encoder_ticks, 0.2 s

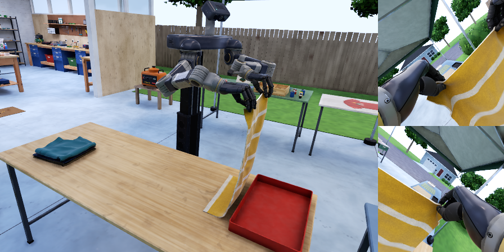R joints 64 73 -57 58 108 -53 -51, 656 -439 1353, 53 24 -81, 74 33 58, 0, tips 19 50 121, 20 60 125, 4 44 124, -12 47 122, -28 49 109. L joints -13 84 -83 76 11 -83 82, 579 -178 1348, 57 -7 -82, -81 10 -58, 0, tips 14 -40 124, 22 -50 125, 3 -49 126, -13 -47 122, -28 -49 109. Torso joints 836. Base. Camera 1129 -1244 1627, -66 66 -37, 69 72 4
2780,2884,1399,2708,3282,1447,1464,0,19,50,121,20,60,125,4,44,124,-12,47,122,-28,49,109,1904,3001,1106,2913,2169,1103,2980,0,14,-40,124,22,-50,125,3,-49,126,-13,-47,122,-28,-49,109,836,0,0,2048

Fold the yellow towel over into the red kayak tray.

2749,2894,1394,2671,3294,1464,1448,0,22,80,100,20,36,114,5,35,118,-12,47,122,-28,49,109,1916,2999,1102,2891,2161,1139,2979,0,22,-84,97,17,-23,111,6,-35,117,-13,-48,122,-28,-49,109,836,0,0,2048
